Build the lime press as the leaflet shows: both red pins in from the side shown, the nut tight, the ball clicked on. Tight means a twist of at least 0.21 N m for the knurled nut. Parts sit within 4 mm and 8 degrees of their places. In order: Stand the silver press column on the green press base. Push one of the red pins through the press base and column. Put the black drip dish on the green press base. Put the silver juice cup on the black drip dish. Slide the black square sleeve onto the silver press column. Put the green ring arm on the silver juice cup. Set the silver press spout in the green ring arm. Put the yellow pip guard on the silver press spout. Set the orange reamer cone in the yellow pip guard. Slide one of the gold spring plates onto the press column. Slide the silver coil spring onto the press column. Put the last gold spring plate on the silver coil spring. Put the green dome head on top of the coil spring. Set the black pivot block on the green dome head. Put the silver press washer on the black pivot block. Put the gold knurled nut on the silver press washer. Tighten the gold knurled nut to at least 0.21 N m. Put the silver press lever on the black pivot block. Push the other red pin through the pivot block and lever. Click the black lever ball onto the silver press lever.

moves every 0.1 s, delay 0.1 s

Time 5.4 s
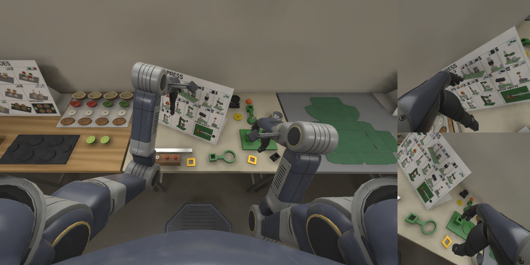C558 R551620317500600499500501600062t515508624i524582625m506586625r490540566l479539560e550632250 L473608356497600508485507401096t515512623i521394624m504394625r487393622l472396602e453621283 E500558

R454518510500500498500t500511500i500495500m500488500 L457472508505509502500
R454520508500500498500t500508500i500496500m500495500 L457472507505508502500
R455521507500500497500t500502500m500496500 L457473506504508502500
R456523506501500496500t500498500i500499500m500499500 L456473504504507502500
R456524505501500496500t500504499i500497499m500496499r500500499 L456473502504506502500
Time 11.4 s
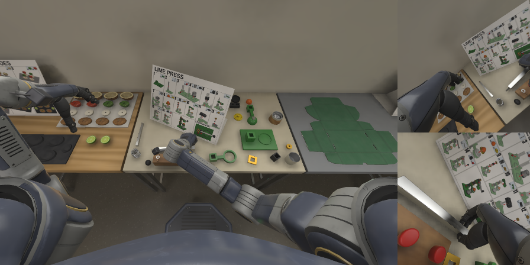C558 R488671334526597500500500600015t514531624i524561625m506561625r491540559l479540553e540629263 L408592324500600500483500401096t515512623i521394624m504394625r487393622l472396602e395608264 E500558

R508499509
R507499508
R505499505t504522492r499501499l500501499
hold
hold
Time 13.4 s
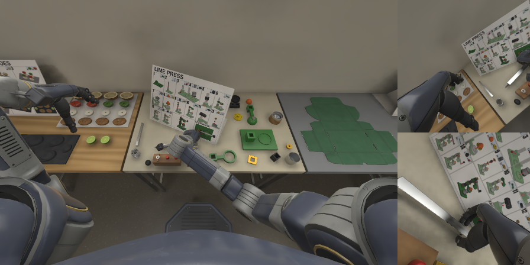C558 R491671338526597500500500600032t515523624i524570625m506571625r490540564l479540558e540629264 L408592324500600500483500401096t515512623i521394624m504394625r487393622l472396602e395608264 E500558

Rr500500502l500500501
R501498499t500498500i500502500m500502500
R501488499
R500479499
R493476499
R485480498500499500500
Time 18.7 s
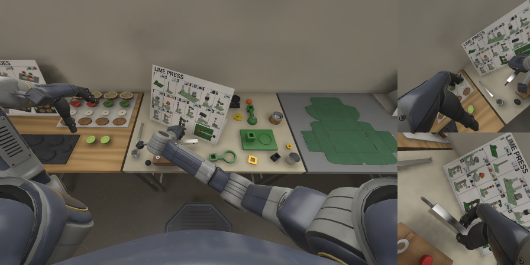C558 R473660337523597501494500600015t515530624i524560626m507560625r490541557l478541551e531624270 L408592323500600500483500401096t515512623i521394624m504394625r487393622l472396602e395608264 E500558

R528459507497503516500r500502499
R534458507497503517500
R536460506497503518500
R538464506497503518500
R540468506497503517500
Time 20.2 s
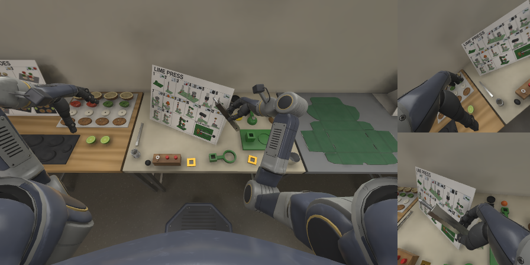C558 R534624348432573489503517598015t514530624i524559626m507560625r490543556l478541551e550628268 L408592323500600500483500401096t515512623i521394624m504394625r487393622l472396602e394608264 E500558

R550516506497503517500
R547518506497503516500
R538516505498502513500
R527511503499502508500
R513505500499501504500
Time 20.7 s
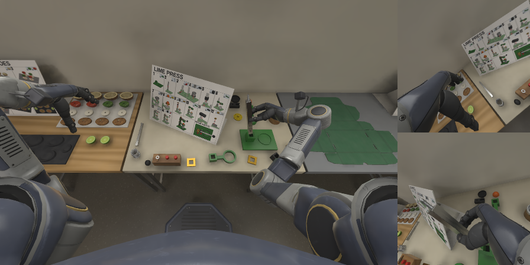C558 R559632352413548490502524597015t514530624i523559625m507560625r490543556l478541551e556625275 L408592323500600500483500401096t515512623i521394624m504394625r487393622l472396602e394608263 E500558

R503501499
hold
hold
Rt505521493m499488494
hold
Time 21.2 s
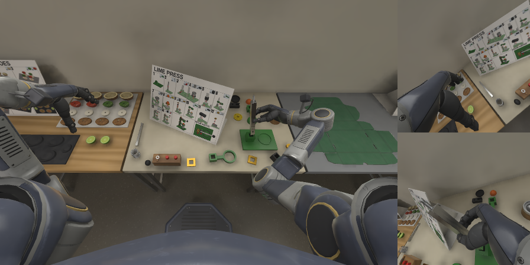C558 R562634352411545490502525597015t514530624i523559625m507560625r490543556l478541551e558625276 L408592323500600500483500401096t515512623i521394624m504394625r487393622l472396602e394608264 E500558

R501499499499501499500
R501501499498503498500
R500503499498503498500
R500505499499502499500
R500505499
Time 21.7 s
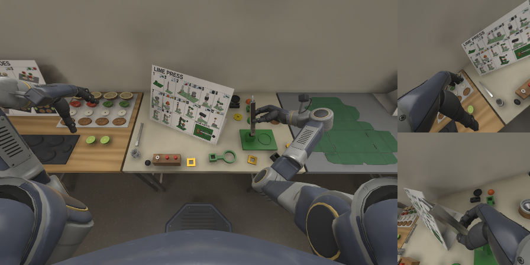C558 R562635353412546492505527596015t514530624i523559625m507560625r490543556l478541551e557625275 L408592323500600500483500401096t515512623i521394624m504394625r487393622l472396602e394608263 E500558

R499503500
R499501500
R499500500501500501500
R500499499502500502500
R502499497503500503500
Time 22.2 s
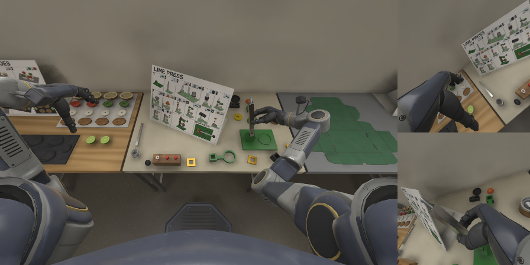C558 R561637353412546492506527596015t514530624i523559625m507560625r490543556l478541551e557625275 L408592323500600500483500401096t515512623i521394624m504394625r487393622l472396602e394608263 E500558

R504499496503500503500
R505500495504500504500
R505500494505500505500
R505500494505500505500
R505500494505500505500
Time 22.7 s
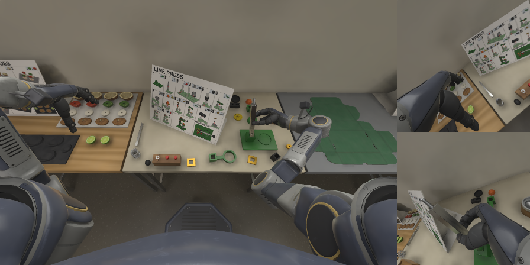C558 R563638352409541495504520598015t515530624i523559625m507559625r490543556l478541551e557626273 L408592323500600500483500401096t515512623i521394624m504394625r487393622l472396602e394608264 E500558

R505501493505500505500
R506501493505500505500
R506501493504500505500
R506501494504500505500
R505502494505500505500
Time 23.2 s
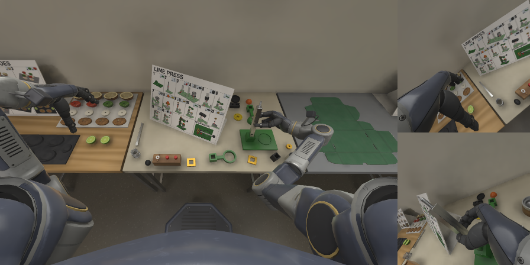C558 R565638349405532499503511599015t515530624i523559625m507560625r490543556l478541551e558627272 L408592323500600500483500401096t515512623i521394624m504394625r487393622l472396602e394608264 E500558

R505503494505500505500
R504504494504500504500
R503502496503500503500
hold
R501498499
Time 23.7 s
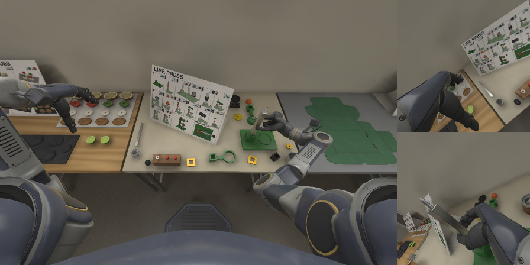C558 R567640347403525501502504600015t514530624i523559625m507560625r490543556l478541551e558627272 L408592323500600500483500401096t515512623i521394624m504394625r487393622l472396602e394608264 E500558

hold
hold
hold
hold
R499498499
hold
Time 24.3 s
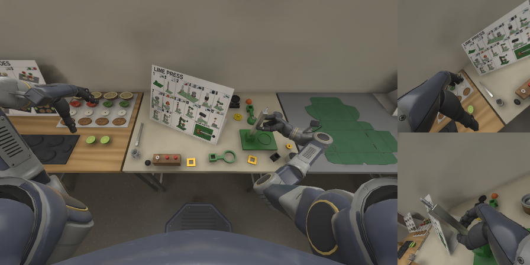C558 R568640347403524501502504600015t514530624i523559625m507560625r490543556l478541551e558627272 L408592323500600500483500401096t515512623i521394624m504394625r487393622l472396602e394608264 E500558

hold
Rt506522492
hold
R501499498
R500504498
R500509499
R500511499
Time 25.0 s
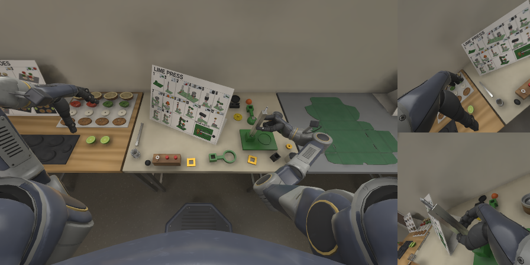C558 R567641347403524501502503600015t515530624i523559625m507560625r490543556l478541551e558627271 L408592323500600500483500401096t515512623i521394624m504394625r487393622l472396602e394608264 E500558

R501510499
R500509498
R500506499
R500503499
hold
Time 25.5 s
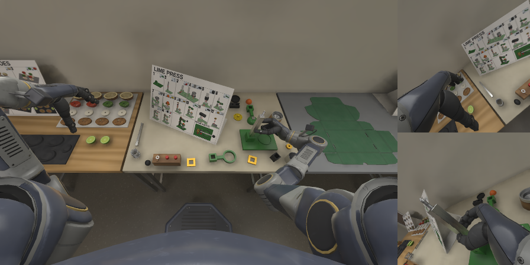C558 R567647347403524501502503600015t515530624i523559625m507560625r490543556l478541551e559627272 L408592323500600500483500401096t515512623i521394624m504394625r487393622l472396602e394608264 E500558

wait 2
Rt502511497i499495498m499494497
Rt499500500i499500500m500499500
Rt500499500i500502500m500501500
Rt500498500i500503500m500503500
Rt501497500i500504500m500504500
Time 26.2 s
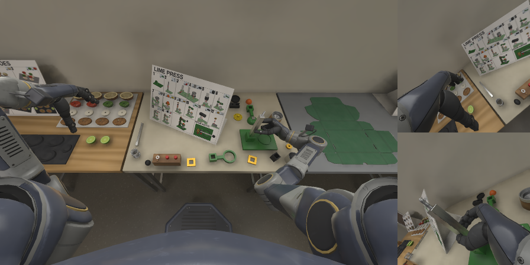C558 R567647347403524501502503600018t515528625i523560625m507560625r490543556l478541551e559627272 L408592323500600500483500401096t515512623i521394624m504394625r487393622l472396602e394608264 E500558

R500500499t500493500i500509500m500509500r500499502l500499502
Rt500495500r500497503l500499504
Rt500498500r500499505l500499503
Rt500501500m499502500r500499503l501499505
Rr500500502l501499504
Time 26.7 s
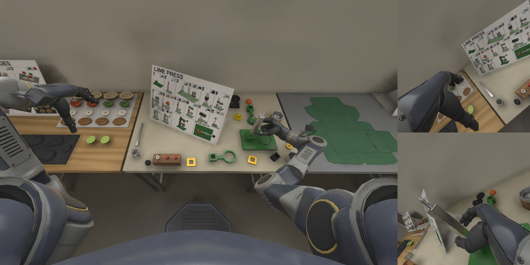C558 R567647347403524501502504600033t515522624i523570625m507570625r490541559l478540554e559627272 L408592323500600500483500401096t515512623i521394624m504394625r487393622l472396602e394608264 E500558

Rr500500502l501499504
Rr500500502
Rr500500502
Rr500500502
Rr500500502
Rr500500502 Lm500501500
Li498500500m500515500r500508501l500501501
Li496500500m500547485r500538496l502520507
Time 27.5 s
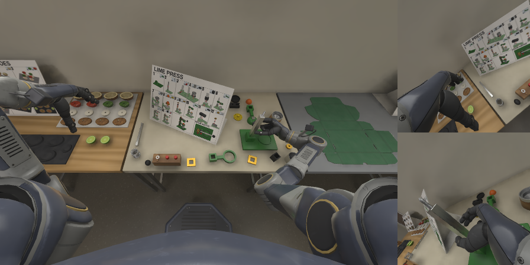C558 R567647347403524501502504600032t515523624i523570625m506571625r490541565l479539559e559627272 L408592323500600500483500401096t515512623i521394624m504394625r487393622l472396602e394608264 E500558

Li495500500m501555465r502563471l505552498
Lm502541453r502553450l507562471
Li498500500m502517465r502526452l505541452
Lm501505483r501505473l502514462
Ll500500483
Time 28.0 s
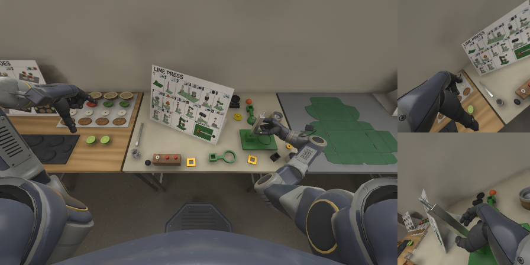C558 R567647347403524501502504600032t515523624i523570625m506571625r490541565l479539559e559627272 L408592323500600500483500401072t515512623i516396624m506455580r489460576l479462578e394608264 E500558

hold
R504499499 L505501495499501499500t500492501i500508501m500500499r500499499l501499498e497499495
R512497499 L513504489497504498500t500488501i500511501r500499499e494500489
R519494498 L522509484495507496500t500487501i500513501e494499485
R522494498 L530516481493510494500t500487500i500513500l500500499e494500480
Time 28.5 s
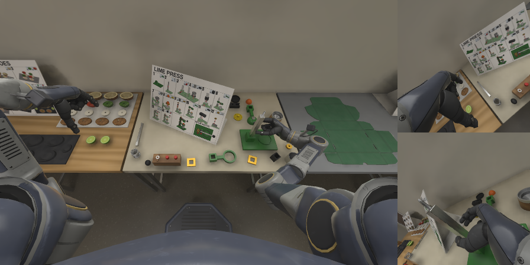C558 R570646347403524501502504600032t515523624i523570625m506571625r490541565l479539559e561626273 L410593321502600498480498402060t515505624i516402625m506456574r490460566l479461560e393607261 E500558

R521494499 L533522483492511492500t500487500i500514500e496502477
R517495499 L532526489492511490500t500487500i500513500e497502477
R512497499 L529530494492510489500t500488500i500513500e498502478
R505498499 L527534498492509488500t500490500i500511500e499501480
L527536501492509487500t500491500i500505500e504506486
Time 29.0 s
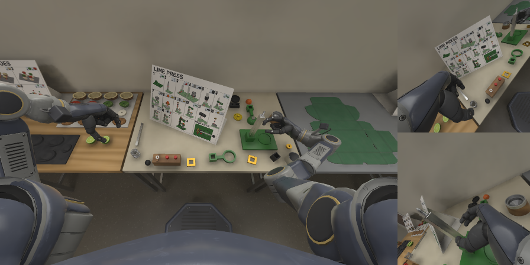C558 R579644347403524501502504600032t515523624i523570625m506571625r490541565l479539559e567623277 L427605314515597482461489409031t515486624i515423625m506456574r490460566l479461560e391608250 E500558

L527537502493509487500t500502500e514514494
L527538503494509487500t500493498i500510498m500500499r500500499l500500499e521520499
L527539504495508487500t500498500i500502500m500500501r500501500l501500500e522520501
L527539504495508487500t500491499i500507499m500500499r500500499
L527539503495508486500t501483496i502515496m500500497r500500497l500499498
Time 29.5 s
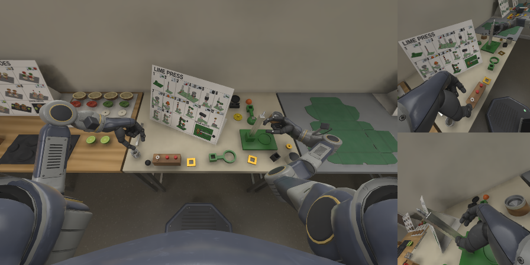C558 R580644347403524501502504600032t515523624i523570625m506571625r490541565l479539559e567623277 L443626315533588465443489418016t515477624i516434624m506457574r490460566l479461559e398615246 E500558

L527538502495507486500t500501501i500497501m500500501r500499500l500500501
L527537501496507487500i499492502m500500502r500500501l500500501
L525532501497506489500t499510502m500500502
L519524500498504491500
L511515499499502495500
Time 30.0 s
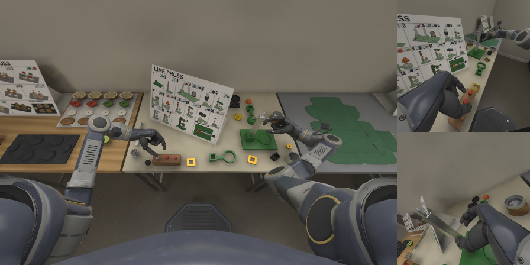C558 R579644347403524501502504600032t515523624i523570625m506571625r490541565l479539559e567623277 L458645316547574452431497428017t515475625i515431626m506457575r490460566l479461560e409623248 E500558

L505506499500501498500
hold
L499499499
hold
hold
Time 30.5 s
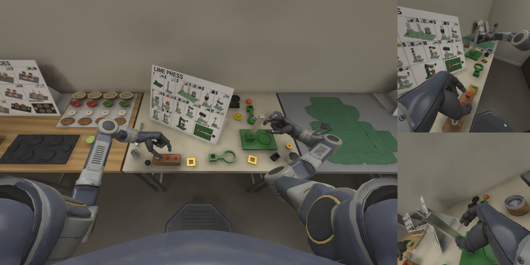C558 R579644347403524501502504600032t515523624i523570625m506571625r490541565l479539559e567623277 L461649316550571450429500430018t515476624i515430626m506457574r490460566l479461560e411624249 E500558

hold
L499500499
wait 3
L499510499
L499520499e500499500
L499520499e500499501
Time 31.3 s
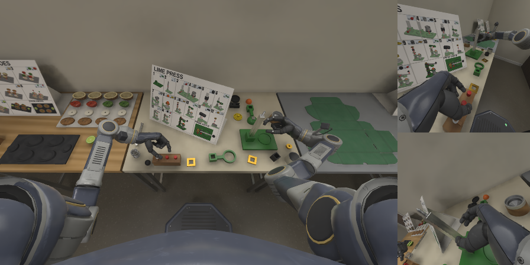C558 R579644347403524501502504600032t515523624i523570625m506571625r490541565l479539559e567623277 L461652316550571450429500430018t515476624i515430626m506457574r490460566l479461560e412624249 E500558

L499515499
L500513499
L500512499
L500507499
hold
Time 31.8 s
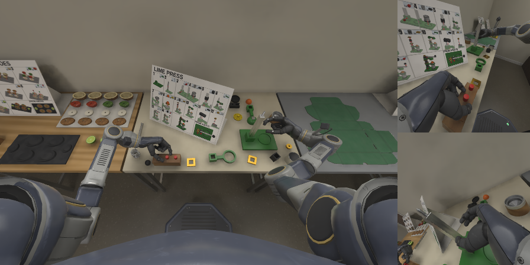C558 R579644347403524501502504600032t515523624i523570625m506571625r490541565l479539559e567623277 L460661317550571450429500430018t515476624i515430626m506457574r490460566l479461560e413624249 E500558

hold
Lt500496500i500505499
Lt500495500i500506499
Li500505500
Lt500496500i500503500
Lt500497500i500504500
Lt500497500i500505500
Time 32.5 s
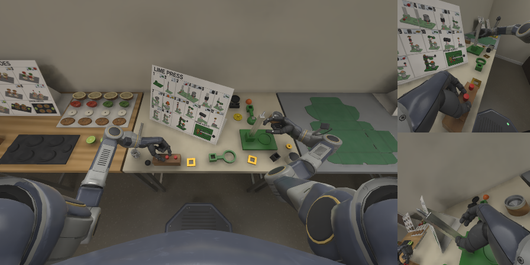C558 R579644347403524501502504600032t515523624i523570625m506571625r490541565l479539559e567623277 L460661317550571450429500430009t515471624i515436625m506457574r490460566l479461560e413624248 E500558

Lt500497500
Lt500496500i500504500
Lt500496500i500501500
Lt500498499i500504499
Lt501490497i502512496m500500498r500500498l500500498
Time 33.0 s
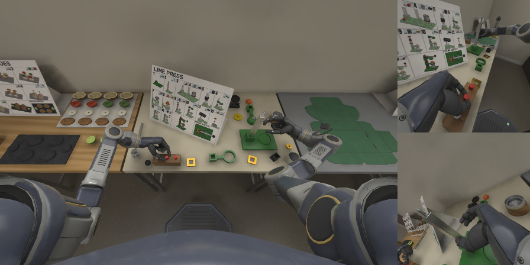C558 R579644347403524501502504600032t515523624i523570625m506571625r490541565l479539559e567623277 L460661317550571450429500430004t515467625i515440626m506457574r490460566l479461560e413624249 E500558

Lt502483494i504519493m500500497r500500497
Lt502480493i504521492m500500497l501500497
Lt502479493m500500497r500500497
Lm500500497r500500497l501499497
Lt503480493i501520491m500500497
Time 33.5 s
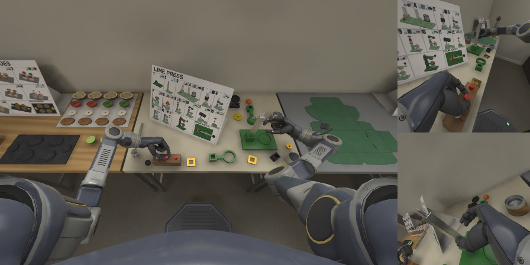C558 R579644347403524501502504600032t515523624i523570625m506571625r490541565l479539559e567623277 L460661317550571450429500430002t515466624i519442626m506457570r490460562l479461557e413624248 E500558

Li500521491m500500497r500500497l500500498
Li498521490m500500497l500500498
Lt505482493i497521490m500500497r500499497l500500498
Lt506481493i503520492m500500497l500499498
hold
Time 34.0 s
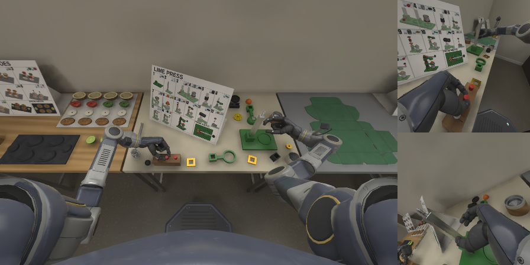C558 R579644347403524501502504600032t515523624i523570625m506571625r490541565l479539559e567623277 L460661317550571450429500430001t514466624i520443625m506456565r490459558l479460553e413624249 E500558

R506499499499500498500 Lt505480492i499520491m500499498r499499499l500499499
R518499500498500495500
R531497501497501492500
R542495501495501489500 Lt506479492i504519492m500499499r500499499l500499499
R544492499494501486500
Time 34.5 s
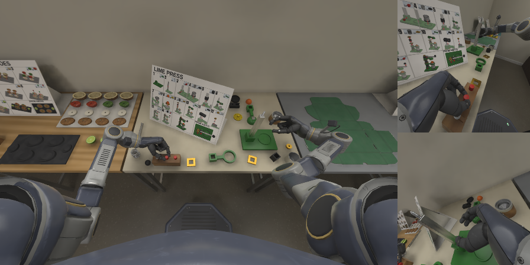C558 R589644348405533501503507600032t515523624i523570625m506571625r490541565l479539559e573620279 L460661317550571450429500430003t515467624i516442625m506455563r490458557l478459552e413624249 E500558

R541488498494501484500
R533486497494501483500 Lt504480493i499520491r500499499
R525484495494501483500
R516484492494501483500
R507483491495501484500 Lt505479492i503519492
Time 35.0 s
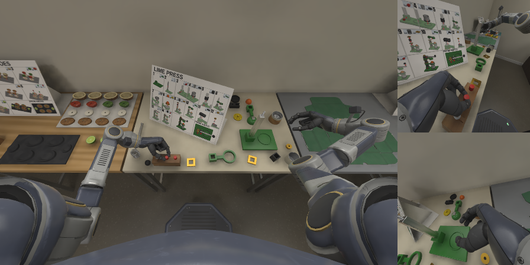C558 R609638346419559497509517598032t515523624i523570625m506571625r490541565l479539559e584613283 L460661317550571450429500430003t516467624i516443625m506455562r490457556l478458551e413624248 E500558

R496483489495501484500
R486483486495501484500
R476485483495500484500
R467488480495500484500
R460491478496501485500
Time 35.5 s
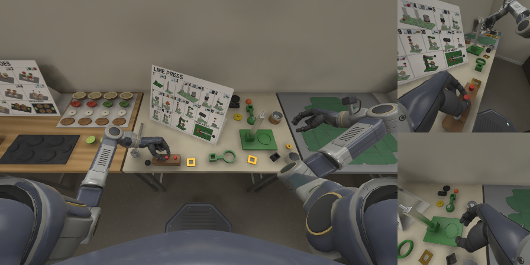C558 R604631339441581492517522596032t515523624i523570625m506571625r490541565l479539559e577618279 L460661317550571450429500430003t516467624i516443625m506455562r490457556l478458551e413624249 E500558

R456494478497501486500
R460497480497500489500
R470499485498500493500
R482499491499500496500
R493500496
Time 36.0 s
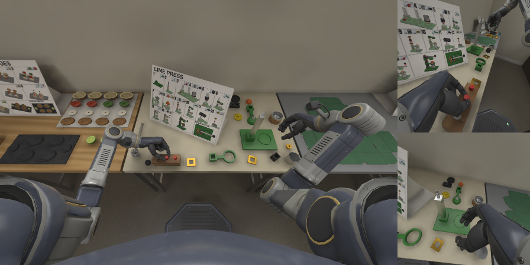C558 R585629329460591488524523595032t515523624i523570625m506571625r490541565l479539559e564627268 L461661317550571450429500430003t516467624i516443625m506455562r490457556l478458551e413624249 E500558

L500496499
R500500499 L500490499
L500485499
L500483499
L500483499
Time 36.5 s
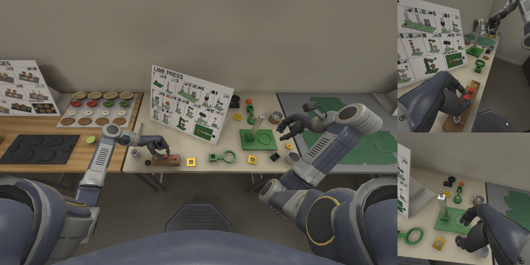C558 R584629328460591488523523594032t515523624i523570625m506571625r490541565l479539559e562628267 L460656316550571450429500430003t517467624i516443625m506455562r490457556l478458551e412624248 E500558

L500483499
L500483499
L500484498500501500500
L501488497
L501494498t501479492
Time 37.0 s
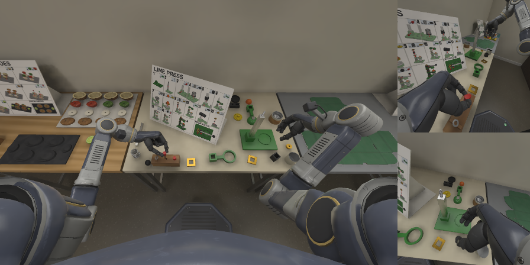C558 R584629329460591488523523594032t515523624i523570625m506571625r490541565l479539559e562628267 L460648316549571450429500430003t518467624i516443625m506455562r490457556l478458551e411623249 E500558

hold
hold
L500500499501500501500
hold
L502496496502501502500e497499498
